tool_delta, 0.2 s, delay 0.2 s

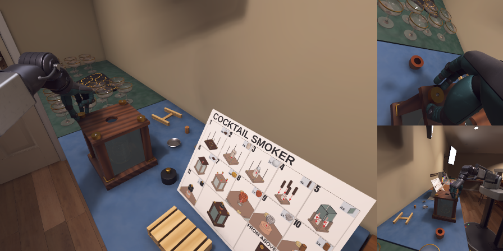R -378 377 640, 1 100 -1, 6 1 100, 35, tips 15 22 122, 24 73 122, 6 72 123, -8 31 75, -18 32 67. Base. Camera 1457, -1 56 83, 100 2 0

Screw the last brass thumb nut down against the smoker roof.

R501501500499500399499t500500500i500500500m500500500r500501502l500501504 B500500500
